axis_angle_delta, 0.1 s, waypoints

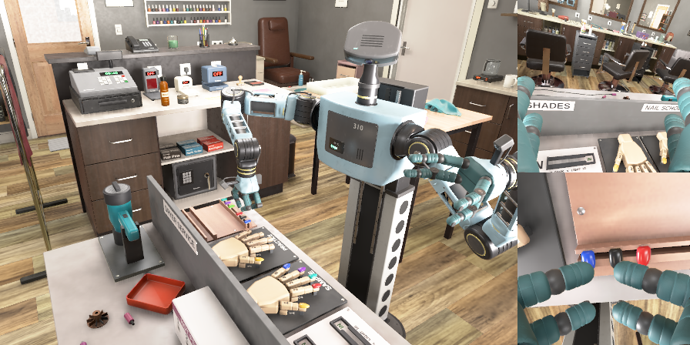R 397 -171 51, 1 0 -100, -20 -98 0, 13, tips 19 -14 109, 19 15 109, -19 15 109, -19 -15 109. L 423 430 393, 91 -40 -7, -37 -90 24, 112, tips 19 66 131, 19 -66 131, -19 -66 131, -19 66 131. Base. Camera 1051 706 704, -57 -71 -42, -78 62 1

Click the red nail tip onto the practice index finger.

right position: -1.6 -3.7 -1.4; rotation: -0.04 0.13 0.99 4.1; gripper: 1.3; thumb: 0.0 0.0 0.0; index: 0.0 0.0 0.0; middle: 0.0 -0.1 0.0; ring: 0.0 0.0 0.0
left position: 0.0 -0.1 0.0; rotation: 0.55 -0.08 0.83 0.1
base: 0.0 0.1 0.0
